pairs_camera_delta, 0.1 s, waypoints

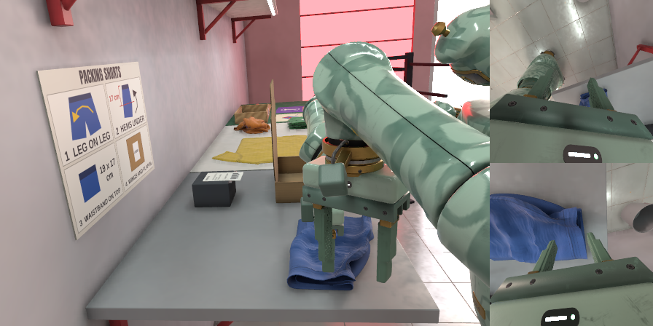R 153 171 689, 8 94 34, -11 35 -93, 58. L 133 118 450, 8 96 28, -74 -14 66, 66. Base. Camera 435, -7 -95 -29

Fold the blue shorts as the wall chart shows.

R: position x=+0 y=+9 z=+3 rotation rx=-0.1 ry=-0.1 rz=+0.0 | L: position x=+0 y=+0 z=+1 rotation rx=+0.2 ry=-0.4 rz=-0.2 | base forward=+0 left=+0 turn_left=+0.0
